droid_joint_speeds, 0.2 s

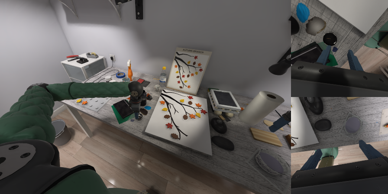R joints 125 83 -117 133 98 -93 49, 523 -424 1040, 0 0 -100, 0 -100 0, 110. L joints 62 62 -74 134 74 -93 -1, 537 242 857, 0 0 -100, -95 -31 0, 50. Torso joints 631. Base. Head 21 41. Camera 138 29 1398, 70 27 -66, 35 -93 0

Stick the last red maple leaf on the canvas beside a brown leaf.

[0.00, 0.00, 0.00, 0.00, 0.00, 0.00, 0.00, 0.00, 0.03, 0.49, -0.02, -0.09, 0.12, 0.24, -0.04, 0.55, -0.001, 0.000, 0.000, 0.00, 0.00, 0.00]
